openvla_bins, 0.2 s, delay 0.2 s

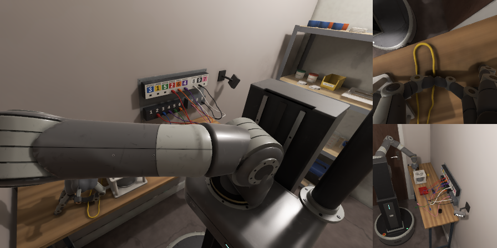R -423 331 770, -10 84 54, -96 6 -28, 0, tips 0 -13 158, 30 108 170, 0 7 161, -30 107 170. Base. Camera 1562, 7 -83 -55

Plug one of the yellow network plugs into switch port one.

123 130 123 130 111 117 0 128 129 128 128 125 129 128 128 128 128 127 128 128 128 128
